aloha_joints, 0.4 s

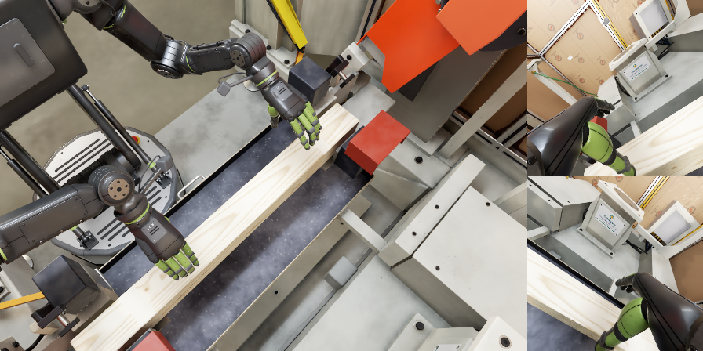R joints 88 12 -107 98 -133 74 -82, 497 27 697, 0 1 -100, 100 0 0, 96, tips 15 -12 123, 21 106 124, 4 106 125, -13 107 122, -28 104 102. L joints 6 22 25 113 35 -71 -13, 488 407 721, 34 0 -94, -94 0 -34, 96, tips 15 12 123, 21 -106 124, 4 -106 125, -12 -107 121, -28 -104 102. Torso joints 238. Camera 764 6 1526, -28 31 -91, 71 70 2
[0.101, 0.393, 0.443, 1.980, 0.617, -1.243, -0.229, 1.00, 0.015, 0.012, 0.123, 0.021, -0.106, 0.124, 0.004, -0.106, 0.125, -0.012, -0.107, 0.121, -0.028, -0.104, 0.102, 1.536, 0.216, -1.867, 1.706, -2.324, 1.290, -1.431, 1.00, 0.015, -0.012, 0.123, 0.021, 0.106, 0.124, 0.004, 0.106, 0.125, -0.013, 0.107, 0.122, -0.028, 0.104, 0.102, 0.238]

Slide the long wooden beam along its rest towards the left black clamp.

[0.235, 0.347, 0.224, 1.834, 0.410, -1.402, -0.118, 1.00, 0.015, 0.012, 0.123, 0.021, -0.105, 0.124, 0.004, -0.106, 0.125, -0.012, -0.107, 0.122, -0.028, -0.104, 0.102, 1.452, 0.200, -1.921, 1.626, -2.411, 1.218, -1.410, 1.00, 0.015, -0.012, 0.123, 0.021, 0.106, 0.124, 0.004, 0.106, 0.125, -0.013, 0.107, 0.122, -0.028, 0.104, 0.102, 0.237]
